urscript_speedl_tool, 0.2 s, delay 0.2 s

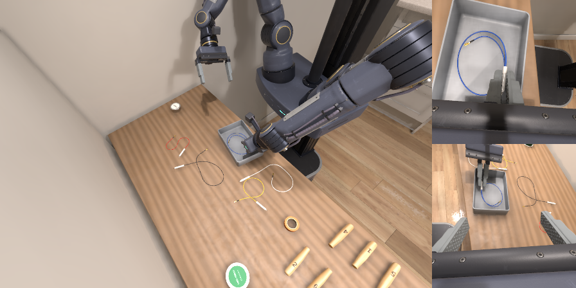R -39 503 642, 16 60 -79, -87 -29 -40, 110. L 81 665 453, -23 82 53, 87 -7 49, 6. Camera 701, -7 83 56, 100 8 0

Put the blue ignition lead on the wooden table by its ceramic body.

speedl(in_tool([0.000, 0.000, 0.000, 0.00, 0.00, 0.00]), a=5) # right
rq_move(0) # right
speedl(in_tool([0.140, 0.020, -0.192, 0.15, 0.20, -0.09]), a=5) # left
rq_move(255) # left
